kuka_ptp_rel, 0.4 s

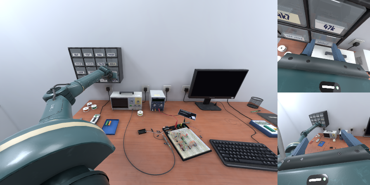R joints 78 36 -15 125 -79 67 19, 318 -62 591, 25 97 -7, 97 -25 -1, 110. L joints 65 86 -53 64 -123 48 30, 478 795 313, 60 60 -53, 71 -71 0, 56. Torso joints 351. Camera 93 67 561, 62 65 -43, 72 -69 0

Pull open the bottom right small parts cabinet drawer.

R: PTP_REL {A1 -0.02, A2 0.06, A3 0.12, A4 0.07, A5 0.07, A6 0.01, A7 0.03}
L: PTP_REL {A1 -0.96, A2 1.86, A3 -0.49, A4 2.83, A5 0.12, A6 -0.06, A7 2.15}
L: GRIP(48.0)
